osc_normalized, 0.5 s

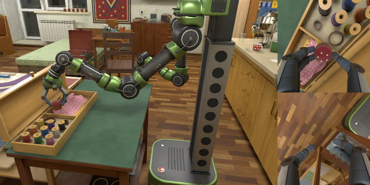R 400 -405 709, 0 0 -100, -67 74 -1, 50, tips 0 -34 146, 12 32 147, -12 33 147. L 709 386 872, -1 0 -100, 86 51 -1, 40, tips 0 28 145, 12 -30 146, -12 -27 147. Base. Camera 172 1264 1371, 12 -90 -42, -99 -14 1

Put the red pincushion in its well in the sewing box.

[0.000, 0.002, 0.001, 0.000, 0.000, 0.000, 0.21, 0.000, 0.000, 0.000, 0.000, 0.000, 0.000, 0.000, 0.000, 0.000, 0.123, 0.219, -0.102, -0.008, -0.001, 0.017, 0.60, 0.000, 0.000, 0.000, 0.000, 0.000, 0.000, 0.000, 0.000, 0.000, 0.000, 0.000, 0.000]
